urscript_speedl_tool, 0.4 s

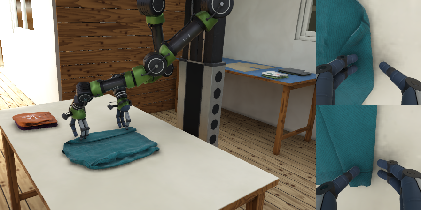R -162 581 1475, 5 100 -5, -55 7 83, 34, tips 0 -26 146, 12 25 147, -12 25 147. L -364 582 1332, 5 100 -5, -76 7 65, 42, tips 0 30 145, 12 -29 146, -12 -29 146. Base. Camera 609, 1 30 95, 100 -3 0

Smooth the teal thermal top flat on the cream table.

speedl(in_tool([0.000, -0.002, 0.004, 0.00, 0.00, 0.00]), a=5) # right
rq_move(186) # right
set_thumb([0.000, 0.000, 0.000]) # right
set_index([0.000, 0.000, 0.000]) # right
set_middle([0.000, 0.000, 0.000]) # right
speedl(in_tool([-0.001, -0.001, 0.005, 0.00, 0.00, 0.00]), a=5) # left
rq_move(168) # left
set_thumb([0.000, 0.000, 0.000]) # left
set_index([0.000, 0.000, 0.000]) # left
set_middle([0.000, 0.000, 0.000]) # left
set_base([0.000, 0.000, 0.000])
